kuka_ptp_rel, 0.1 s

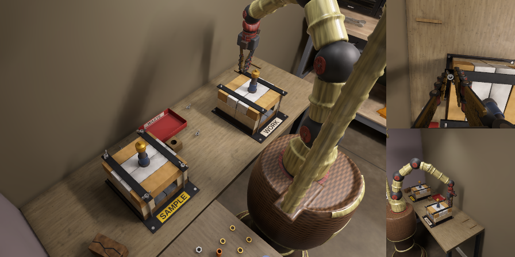R joints 27 16 29 83 0 51 -129, 570 -274 183, 0 0 -100, -98 -21 0, 17. Torso joints 276. Base. Camera -110 685 981, 50 -45 -74, -67 -74 0

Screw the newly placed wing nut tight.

PTP_REL {A1 -0.03, A2 -0.04, A3 0.01, A4 0.05, A5 -0.03, A6 -0.10, A7 12.92}
GRIP(9.7)
